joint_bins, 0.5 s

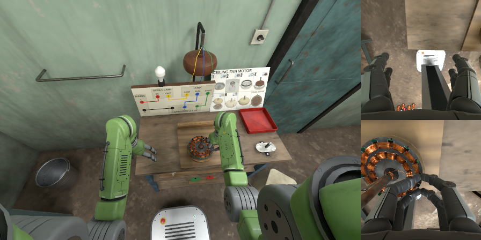R joints 7 -29 69 59 137 123 -138, 443 -240 89, 1 0 -100, -2 -100 0, 0, tips 18 -6 145, 18 6 146, -18 4 146, -18 -6 146. L joints -7 -46 83 77 116 152 -146, 381 159 187, 0 0 -100, 0 -100 0, 126, tips 18 74 147, 18 -74 147, -18 -74 147, -18 74 147. Torso joints 790. Base. Camera 105 -8 829, 60 -6 -80, -11 -99 0

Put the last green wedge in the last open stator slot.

127 140 143 103 107 159 110 17 128 120 130 128 138 130 128 139 131 128 119 131 128 127 128 129 128 128 128 255 128 128 128 128 128 128 128 128 128 128 128 128 128 128 128 128
